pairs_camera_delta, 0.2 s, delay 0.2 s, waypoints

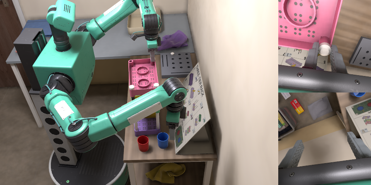R 141 145 1211, 6 74 67, 21 -67 71, 88. L 69 -182 1548, 7 73 68, -5 -67 74, 23. Base. Camera 1269, -7 -74 -67

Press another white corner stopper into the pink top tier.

R: position x=+0 y=-1 z=+0 rotation rx=-0.1 ry=+0.0 rz=+0.0 | L: position x=-1 y=-3 z=-2 rotation rx=+0.3 ry=+0.4 rz=+0.1 grip=-23 | base forward=+0 left=+0 turn_left=+0.0
